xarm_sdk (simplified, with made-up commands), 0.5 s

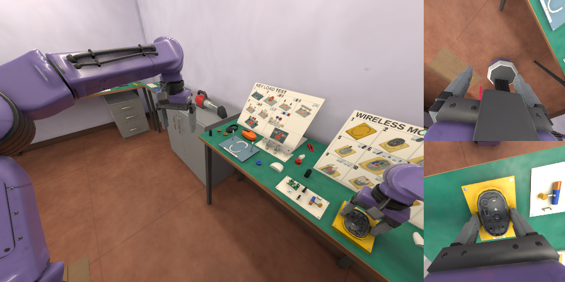R 456 -405 847, 0 0 -100, 62 79 0, 68. L 528 229 1083, 0 0 -100, 0 -100 0, 94. Base. Camera 135 19 1337, 78 18 -59, 22 -97 0
right.set_servo_cartesian([455.9, -404.5, 847.2, -179.7, -0.1, 142.0])
right.set_gripper_position(616)
left.set_servo_cartesian([528.5, 228.8, 1082.6, -180.0, 0.0, 0.0])
left.set_gripper_position(850)
base.move(0.0, 0.0, 0.0)

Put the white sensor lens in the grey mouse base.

right.set_servo_cartesian([456.9, -403.9, 864.5, -179.7, -0.1, 142.0])
left.set_servo_cartesian([528.7, 229.0, 1082.5, -180.0, 0.0, 0.0])
